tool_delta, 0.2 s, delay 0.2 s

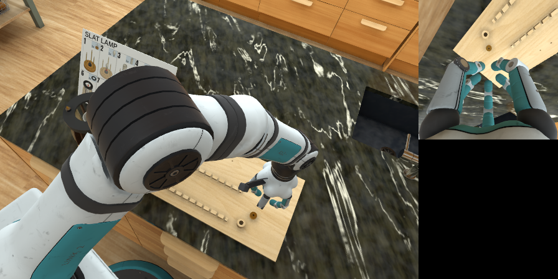R 220 747 311, -1 100 0, 58 1 82, 31, tips 0 -24 146, 22 -8 147, 14 19 147, -14 19 147, -22 -8 147. Base. Camera 954, 6 83 55, 100 -7 0

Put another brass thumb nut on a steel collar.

R501500615499499500499t500500501i500500500m500500500r500500500l500500500 B500500500
